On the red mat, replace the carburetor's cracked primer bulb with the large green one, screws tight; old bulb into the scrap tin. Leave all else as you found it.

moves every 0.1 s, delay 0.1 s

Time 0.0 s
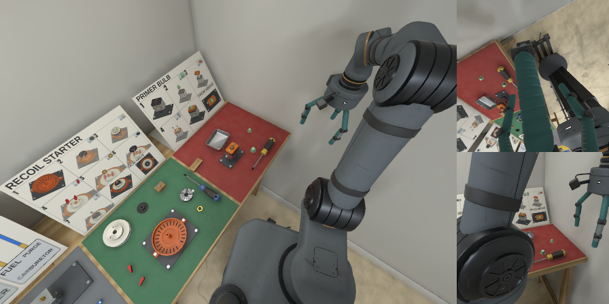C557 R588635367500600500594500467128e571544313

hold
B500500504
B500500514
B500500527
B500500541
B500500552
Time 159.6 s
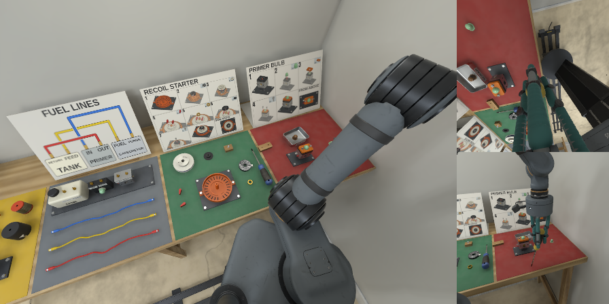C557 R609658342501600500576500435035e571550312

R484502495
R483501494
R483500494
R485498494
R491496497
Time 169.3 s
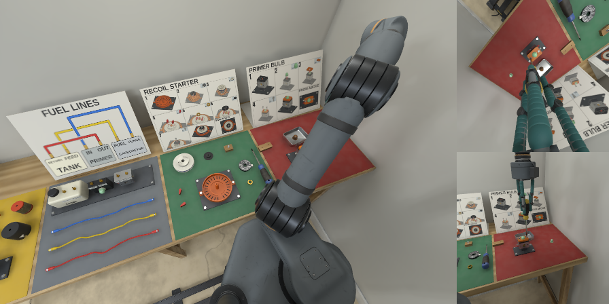C557 R593631371500600500419500441033e559554322

R501500502500444501500
R500500502500441501500
R500499502500440500500
R500499501501440500500e501498500
R499500501500440501500
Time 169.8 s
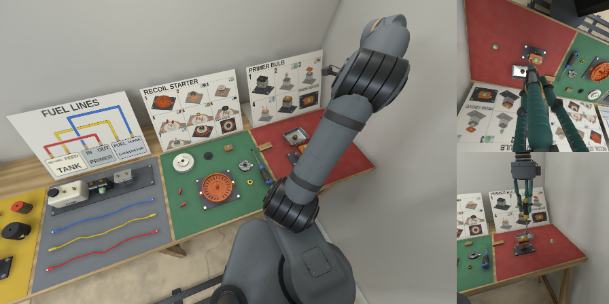C557 R593631371500600500516500401033e561552322

R499500501500440500500
R499500501500440500500
R499500500500440501500
R498500500500441501500
R498499500501440501500
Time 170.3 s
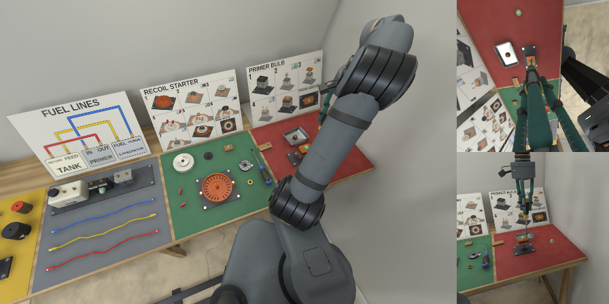C557 R592631372500600500592500460033e562550322

R498499500500440500500
R499500499500441500500
R499500499500440500500
R499500499500440501500e502498498
R499500498500440501500
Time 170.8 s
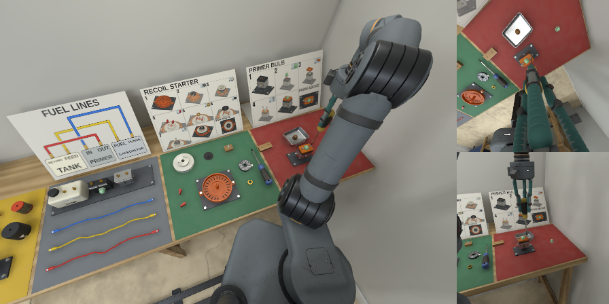C557 R591631371500600500576500565033e564548320

R499500498500440500500
R501500498500442500500
R501504498500445500500
R501508499500456500500
R500507500500492500500
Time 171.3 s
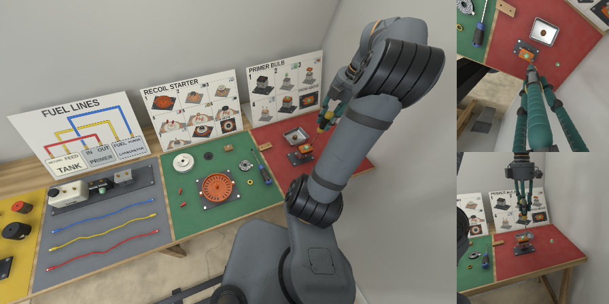C557 R591633371500600500484500599033e567547319

R499503501500529500500
R499502501500550500500
R500502502500557500500
R500502502500561500500e493505505
R501502502500561500500
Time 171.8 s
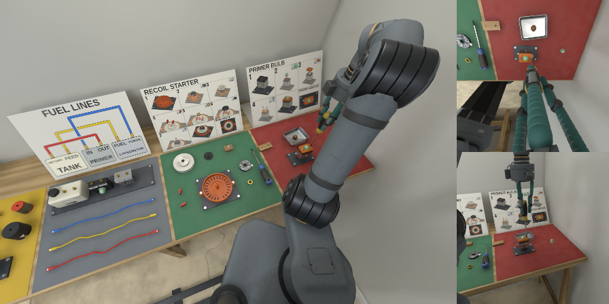C557 R591633371500600500562500579032e565548320

R501502502500562500500
R501502502500561500500
R502502501500562500500
R502502501500561499500
R502502500500561499500
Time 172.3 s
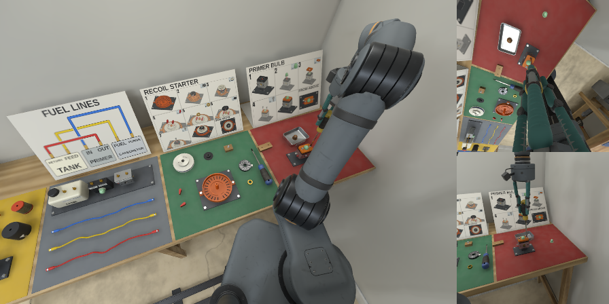C557 R592633372500600500598500479032e563550322

R502502500500561499500
R502502500500561500500
R502502499499561500500e495509503
R502502499499561499500
R501502498499562499500
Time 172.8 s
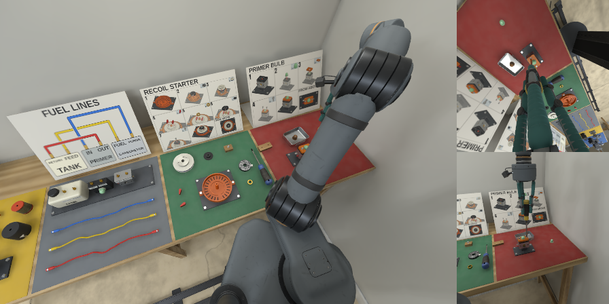C557 R593633372499600500523500403032e561553323

R501502498499561499500
R501502498499561500500
R500502498499561499500
R499503498499561499500
R499502498499557499500
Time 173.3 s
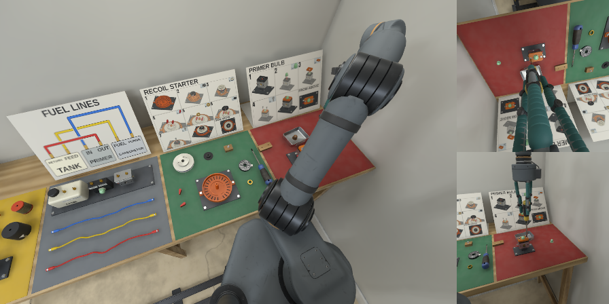C557 R593633371500600500423500436032e560555323

R499502499499549500500
R500502499499530500500
hold
hold
hold
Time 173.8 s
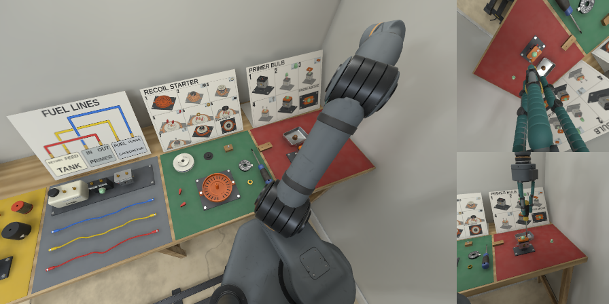C557 R593633371500600500403500477032e559555323

R500498500
R500494500499498500500
R500494500500481500500
R500497500500462500500
R501498501500449501500
R501499502500443501500
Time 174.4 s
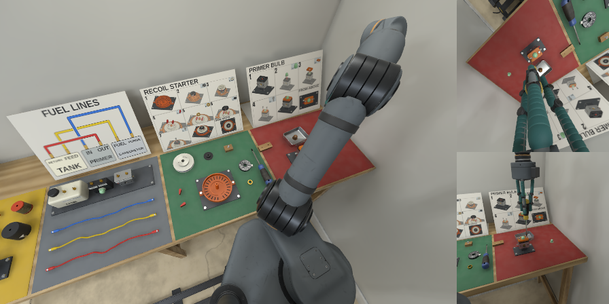C557 R592631371500600499419500442032e560554323

R501500502501441501500
R500500501501440500500e500498499
R499500501501440500500
R498500501500440500500
R499500501500440500500
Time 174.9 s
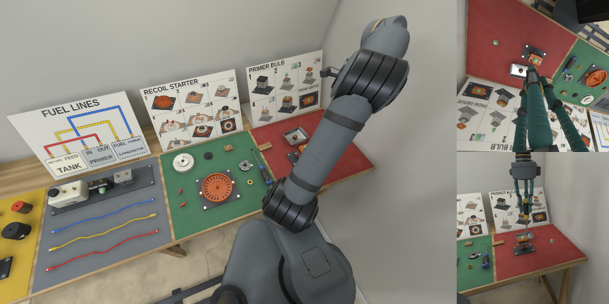C557 R593631372500600500527500404032e561552322

R500499501500440500500
R499499500500440501500
R498499500500441501500
R498500500500440500500
R499500500500440500500
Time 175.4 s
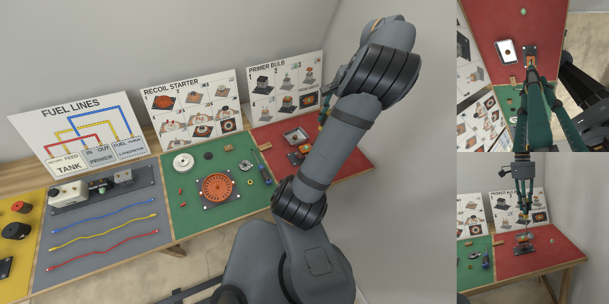C557 R592631372500600500596500471032e563549321

R499500499500440500500
R499500499500440501500e502498498
R499500498500440501500
R499500498500440500500
R500500498500440500500
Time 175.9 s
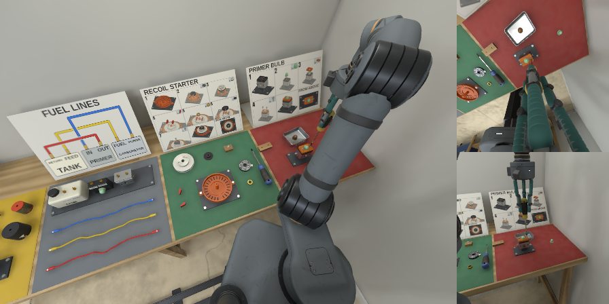C557 R591631371500600500559500581032e565547320

R500500498500441500500
R501504499500445500500
R500508499500456501500
R500507500500491501500
R500503501500529500500
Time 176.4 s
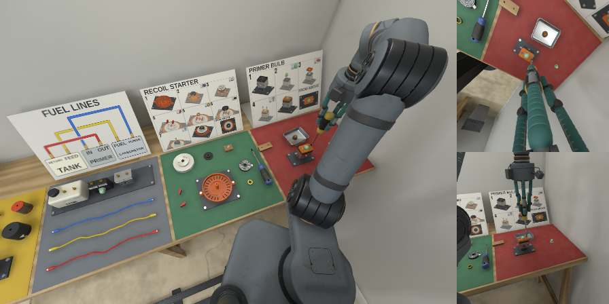C557 R591633371499600500483500599032e568546319

R499502502500550499500
R499502502500558499500
R500502502500561500500e492505504
R501502502500561500500
R501502502500561500500
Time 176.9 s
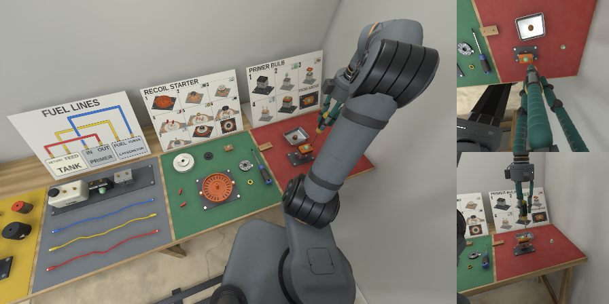C557 R591633371500600500570500571032e564548321

R502502501500561500500
R502502501500562500500
R502502501500562499500
R502502500499561499500
R502502500500561499500
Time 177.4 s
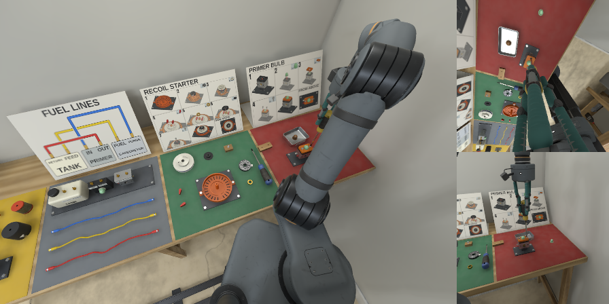C557 R592633372500600500595500468032e563550322

R502502499500562500500
R502502499500561500500
R502502499499561500500
R501502499499562499500e494508503
R500502498499562499500
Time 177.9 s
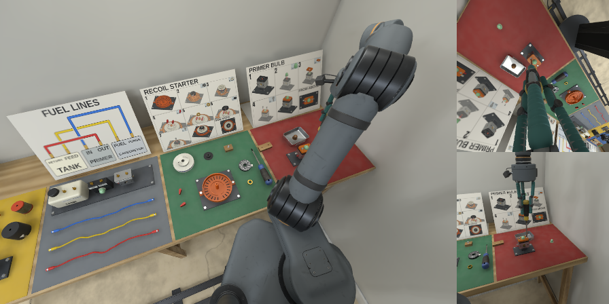C557 R593633372500600500513500401032e562552323

R500502498499561499500
R500502498499561500500
R500502498499561500500
R499502498499556500500
R499502498499549500500
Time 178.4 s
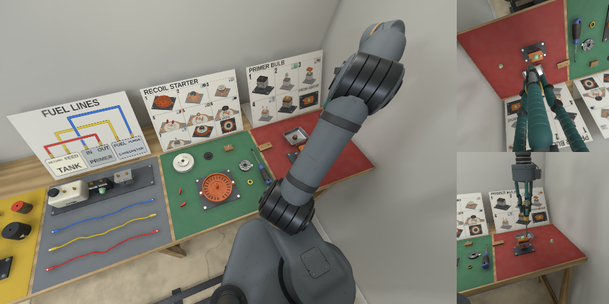C557 R593633371500600500417500444032e560555323

R499502499499530500500
R499502500499512500500
hold
R500502499
hold
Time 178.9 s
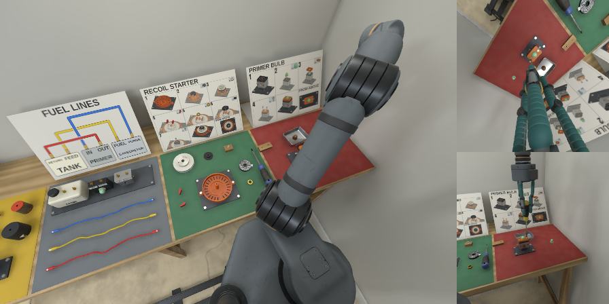C557 R593633371500600500403500477032e559555323

R500498499
R500494500500497500500
R500494500500481500500
R501496500500462500500
R501499501500449501500
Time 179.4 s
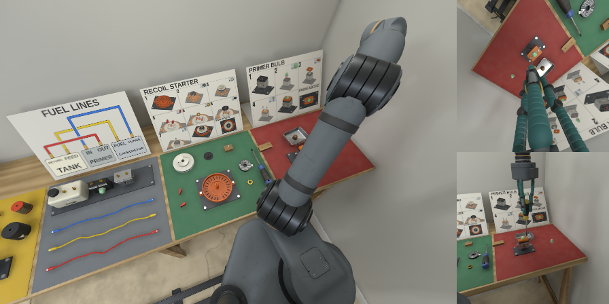C557 R593631371500600500409500458032e560554322

R501500502500443501500
R500500502500441500500
R500499501501440500500e501498500
R499499501501440501500
R499500501500441500500
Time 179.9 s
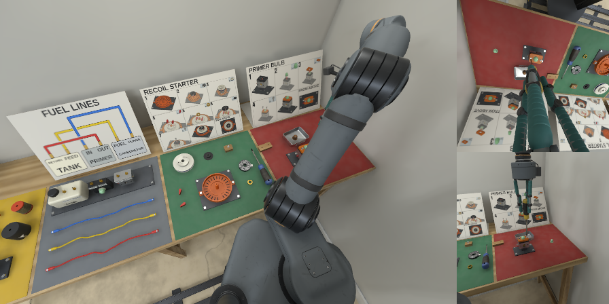C557 R593631371500600500494500400032e561552322

R499500501500440500500
R499500501500440500500
R498500500500440501500
R498499500500441501500
R499499500500441501500
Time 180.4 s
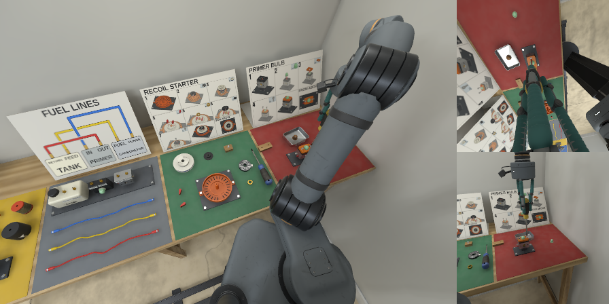C557 R592631372500600500587500451032e563549321

R499500500500440500500
R499500499500440500500
R499500499500441501500e501498497
R499500498500440501500
R499500498500440500500
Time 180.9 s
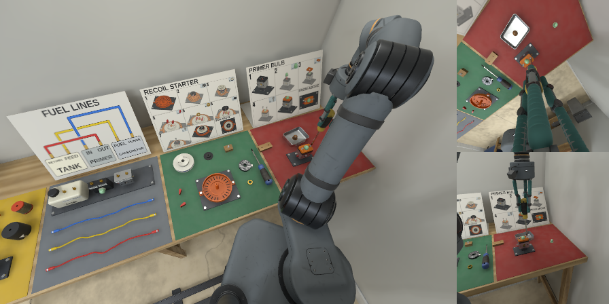C557 R591631371500600500583500556032e565548320

R500499498500440500500
R501500498500441500500
R501505499500446501500
R500509499500456501500
R500507500500491500500
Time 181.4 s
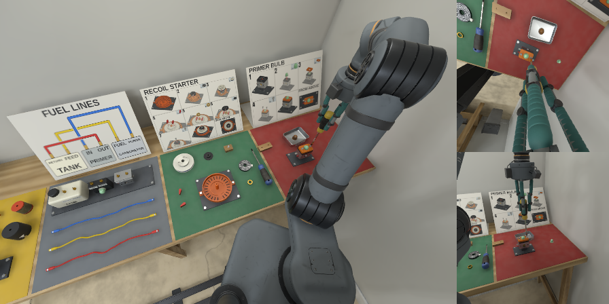C557 R592633371500600500491500600032e568546319

R499502501500528500500
R499502502500550500500
R499502502500559500500
R500502502500561500500
R501502502500561500500e492505505
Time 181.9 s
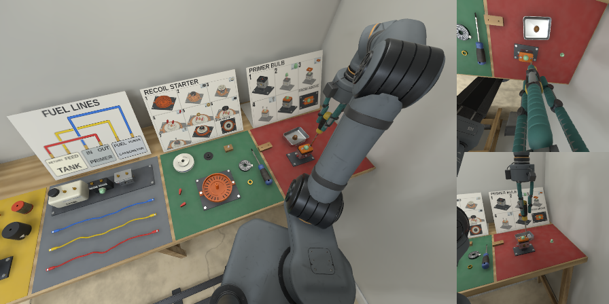C557 R591633371500600500553500585032e566547320

R501502502500562500500
R501502502500562499500
R501502501500561499500
R502502501500561500500
R503502500500562500500
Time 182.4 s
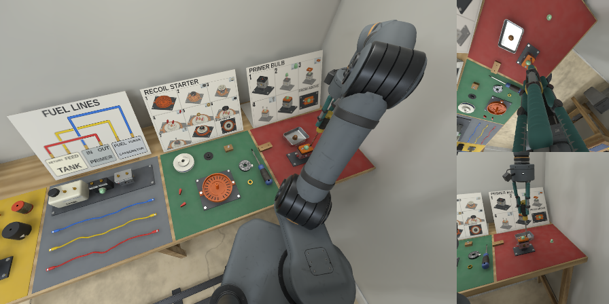C557 R592633372500600500599500490032e563549322

R502502500499562500500
R502502500499561499500
R502502499499561499500
R502502498500562499500
R501502498500562500500
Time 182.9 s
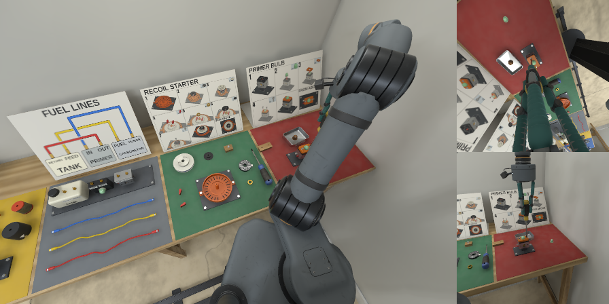C557 R593633372500600500524500403032e562551322

R501502498499562500500e496508502
R500502499499561500500
R499502498499562499500
R499502498499561499500
R500502498499556500500
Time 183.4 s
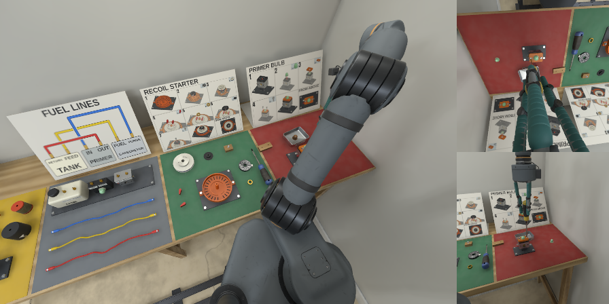C557 R593633371500600500430500428032e560554323

R500502499499549501500
R500502499499530500500
R499502499
hold
hold
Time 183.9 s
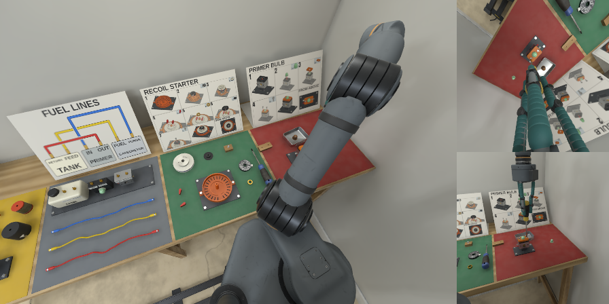C557 R593633371500600500403500476032e560555323

R500498500
R500494500500498500500
R500494500500481500500
R501496500500462500500
R501499501500449500500
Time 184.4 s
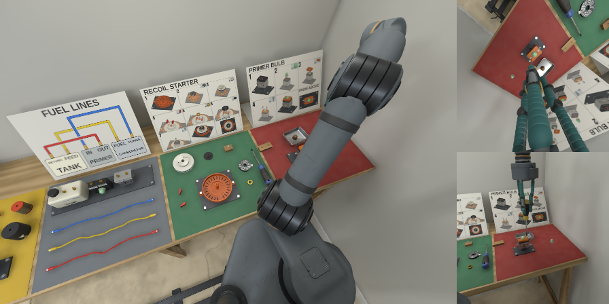C557 R593631371500600500409500458032e560553323

R501500502500443501500
R500500502500441501500
R500499501500440501500e501499499
R499499501501440500500
R498500501501440500500
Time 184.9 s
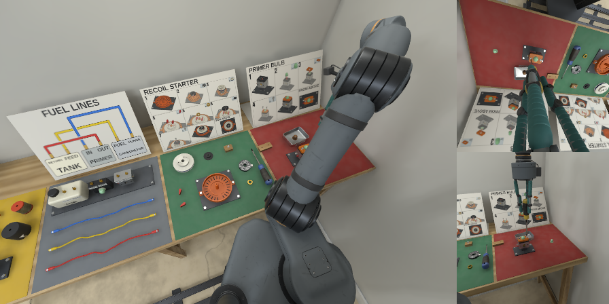C557 R593631371500600500493500400032e561552322

R499500501500440500500
R500500501500440501500
R499500501500440501500
R498500499500441500500
R498499499500441500500
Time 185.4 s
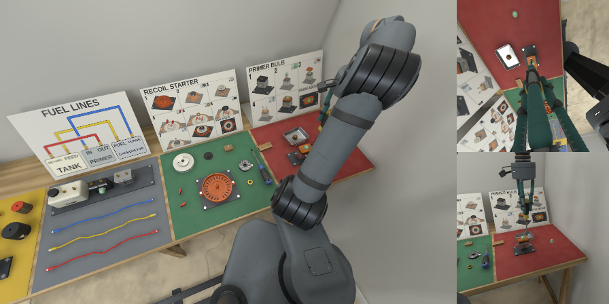C557 R592631372500600500587500451032e563549321

R499499499500440500500
R499500499500440501500
R499500499500440501500
R500500499500441500500e502498498
R500500498500440500500
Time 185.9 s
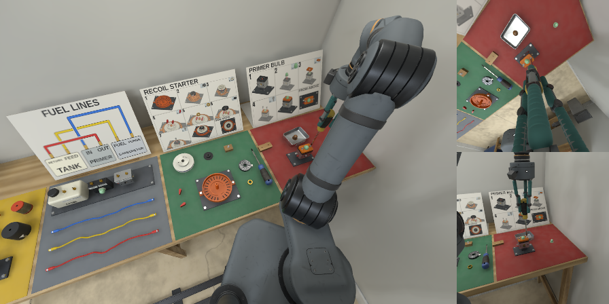C557 R591631371500600500582500557032e565547320

R499499498500440500500
R500500498500441500500
R501505499500445501500
R501508499500456501500
R500506500500492500500
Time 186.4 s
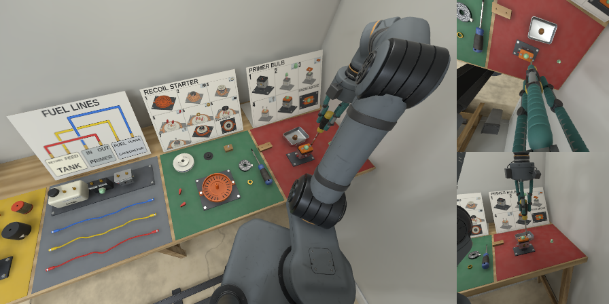C557 R591633371500600500491500600032e569546319

R499503501500529500500
R499502501500550499500
R500502502500558500500
R500502502500561500500e492504505
R501502502500561500500
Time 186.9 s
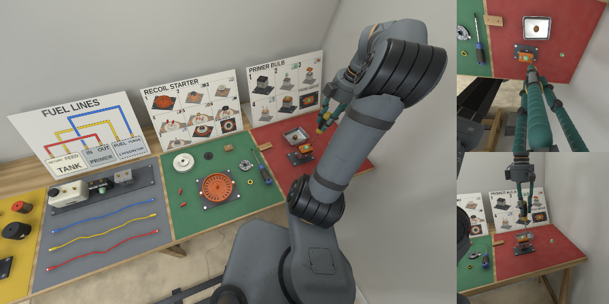C557 R591633371499600500562500579032e566547320

R501502502500561499500
R501502502500562499500
R502502501500562500500
R502502501500561500500
R502502500500561500500
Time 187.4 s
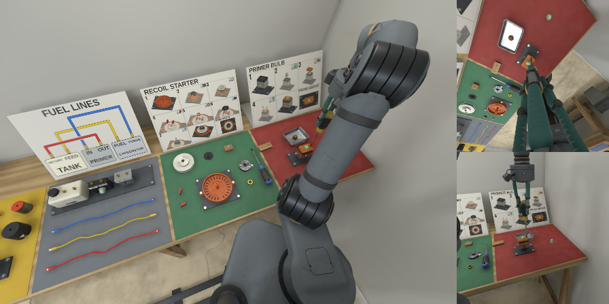C557 R592633372500600500599500490032e564549321

R502502500499562499500
R502502500499561499500
R502502499499561500500
R502502498500562500500e494507501
R501502498500562499500
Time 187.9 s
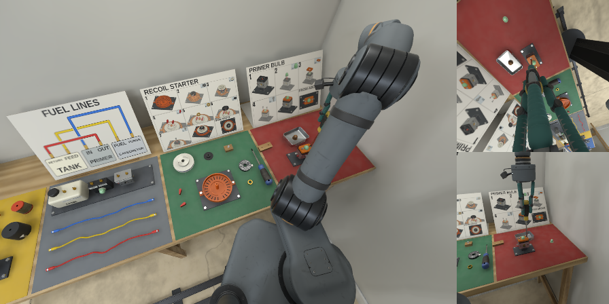C557 R593633372499600500534500406032e562551322

R500502499499561499500
R500502499499561499500
R501502498499562500500
R500502498500560500500
R499502498499556500500
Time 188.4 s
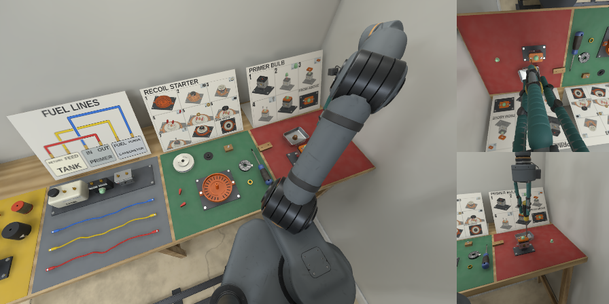C557 R593633371500600500423500436032e561554323

R499502499499549500500
R499502499499530500500
hold
hold
hold
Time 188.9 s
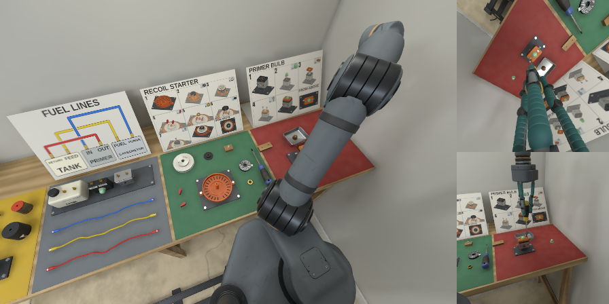C557 R593633371500600500403500476032e560554323

R500498500
R500494500500498500500
R500494500500481500500
R501496500500462500500
R501499501500449500500
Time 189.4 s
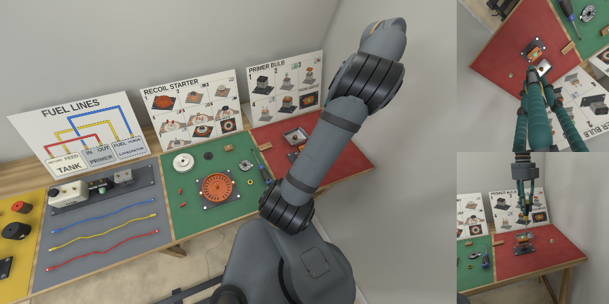C557 R593631371500600500413500450032e560553323

R501500502500443501500
R499500501500441501500
R500499501501441501500
R499499501501440500500e501498499
R499500501500440500500
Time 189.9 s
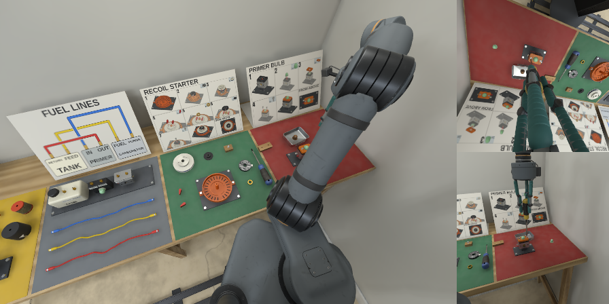C557 R593631371500600500505500400032e562551322

R499500501500440500500
R499500501500440500500
R499500500500441501500
R499499500500441501500
R499499500500440501500
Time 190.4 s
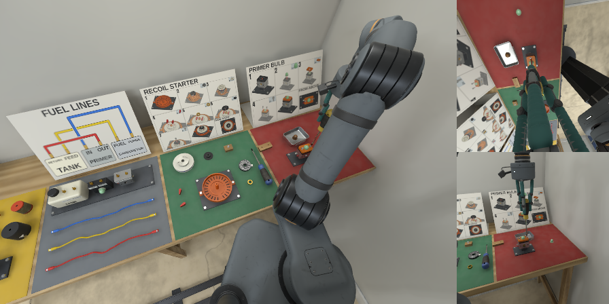C557 R592631372500600500592500460032e564549321

R498500499500440500500
R499500499501441500500
R499500499500441501500e502497498
R500500498500440501500
R499500499500440500500
